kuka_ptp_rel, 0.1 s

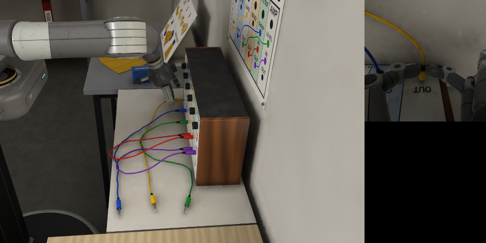R joints 10 83 67 104 -133 74 -12, 573 356 47, 37 10 -93, -9 99 7, 10, tips 0 -21 159, 30 105 172, 0 13 161, -30 98 175. Torso joints 843. Camera 563 -949 835, 3 82 -57, 100 -2 3

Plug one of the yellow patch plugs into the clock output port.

PTP_REL {A1 0.00, A2 -0.06, A3 -0.03, A4 0.07, A5 0.02, A6 0.00, A7 0.05}
GRIP(15.6)
SET_thumb({thumb_x 0.0, thumb_y 2.3, thumb_z -0.9})
SET_index({index_x 0.0, index_y 6.7, index_z -5.8})
SET_ring({ring_x 0.0, ring_y 12.0, ring_z -7.0})
SET_torso({t1 -0.9})
